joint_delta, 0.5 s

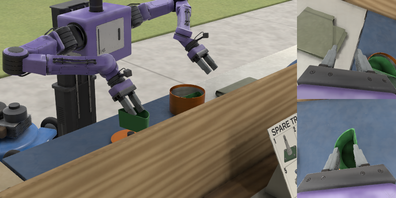R joints 125 87 47 137 27 70 44, 489 -304 146, 68 -2 -73, -2 -100 1, 40. L joints 119 69 51 133 19 68 64, 530 237 159, 77 -1 -64, -2 -100 -1, 52. Torso joints 720. Base. Camera 1401 -1577 902, -51 76 -41, 83 56 0

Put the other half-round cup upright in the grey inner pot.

R464336570500649365458505 L501501500500502500498500 T499 B500500500
